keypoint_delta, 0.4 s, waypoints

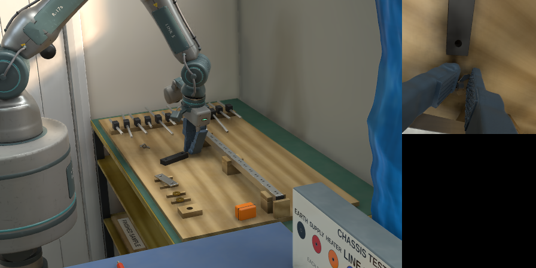R -62 682 1822, -12 98 18, -52 -22 83, 13. Base. Camera 707, -2 33 94, 100 5 0

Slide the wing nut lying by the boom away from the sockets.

R474501530496498504496500493 B500500500
